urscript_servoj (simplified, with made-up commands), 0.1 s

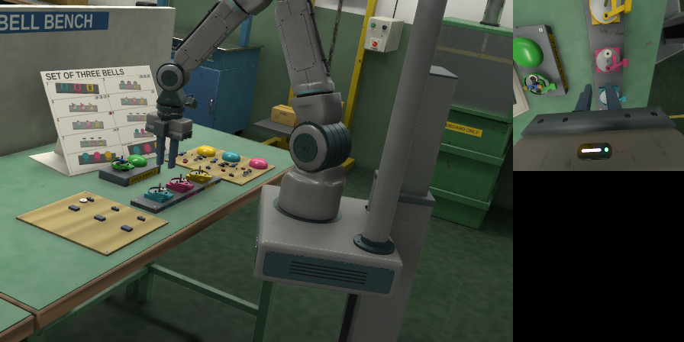R joints 40 21 23 126 -14 37 -71, 423 -130 82, -2 0 -100, -91 42 2, 25. Torso joints 483. Base. Camera 225 1330 595, -2 -95 -32, -99 -3 15
servoj([0.6897, 0.3618, 0.4039, 2.2040, -0.2516, 0.6385, -1.2369])
rq_move(198)
set_torso([0.483])
set_base([0.000, 0.000, 0.0000])

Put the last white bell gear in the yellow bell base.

servoj([0.5546, 0.4263, 0.4049, 2.0974, -0.2694, 0.6841, -1.1024])
set_base([0.000, 0.000, -0.0001])
